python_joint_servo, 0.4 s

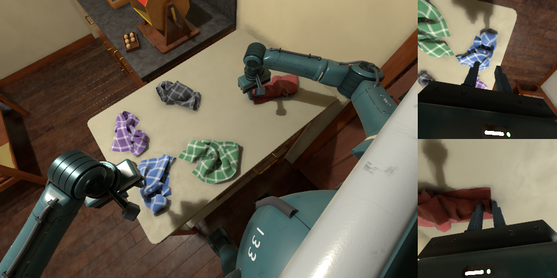R joints 64 46 -67 86 68 -96 46, 509 -302 846, -2 -10 -99, 18 98 -10, 20. L joints 85 60 -68 125 93 -104 65, 376 232 1014, 10 0 -99, 0 100 0, 35. Torso joints 366. Base. Camera 153 85 1505, 41 -17 -90, -56 -83 -9
right.servo_j([1.112, 0.806, -1.163, 1.496, 1.184, -1.683, 0.800])
right.gripper.move(0.020)
left.servo_j([1.488, 1.042, -1.182, 2.188, 1.626, -1.811, 1.136])
left.gripper.move(0.035)
torso.move(0.366)
base.move(0.000, 0.000, 0.000)

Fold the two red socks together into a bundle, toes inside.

right.servo_j([1.105, 0.810, -1.162, 1.489, 1.189, -1.676, 0.792])
right.gripper.move(0.012)
left.servo_j([1.488, 1.040, -1.183, 2.185, 1.626, -1.812, 1.135])
